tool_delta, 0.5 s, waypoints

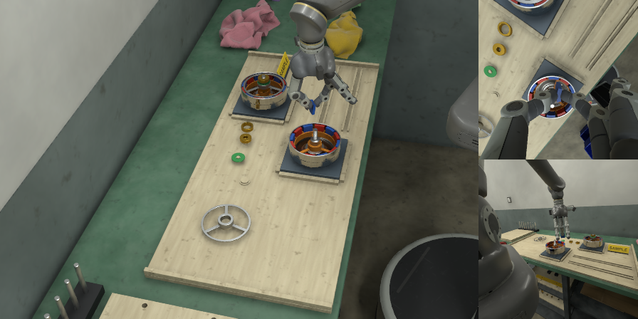R 138 1005 1331, 4 100 7, 97 -5 26, 2, tips 0 -12 175, 30 103 174, 0 13 177, -30 103 174. Camera 1174, -4 67 74, 100 6 0

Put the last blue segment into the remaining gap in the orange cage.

R418439518504508445498t500523488i500506496m500466481r500506496
